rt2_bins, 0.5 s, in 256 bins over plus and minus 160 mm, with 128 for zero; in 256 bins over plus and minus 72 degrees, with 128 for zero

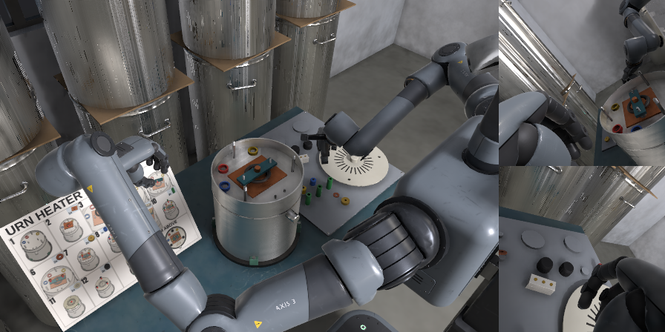R 480 -169 119, 0 0 -100, 68 -73 0, 15, tips 17 25 107, 26 68 109, 6 44 75, -13 40 67. L 523 367 372, 10 -33 -94, -26 90 -35, 20, tips 17 -29 123, 25 -65 125, 6 -65 124, -14 -66 121. Base. Camera -51 624 991, 52 -48 -70, -67 -74 0

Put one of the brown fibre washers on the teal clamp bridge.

0 62 128 78 127 128 115 217 128 128 128 128 128 128 128 128 128 128 128 128 128 128 128 128 128 128 202 128 128 128 128 128 128 128 128 128 128 128 128 128 128 128
